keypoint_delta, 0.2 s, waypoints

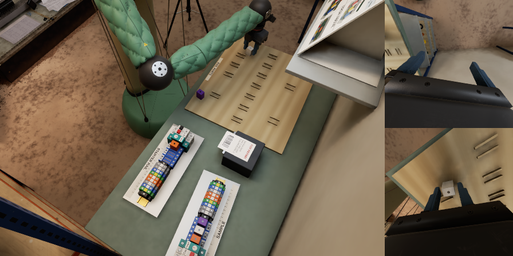R 264 915 945, 0 100 0, 69 0 -72, 41. L 485 700 1214, 0 100 0, 74 0 67, 110. Base. Camera 953, 0 86 50, 100 0 0

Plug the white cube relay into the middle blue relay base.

R500500500518499482483499518 L500500500501501500501501500 B500500500
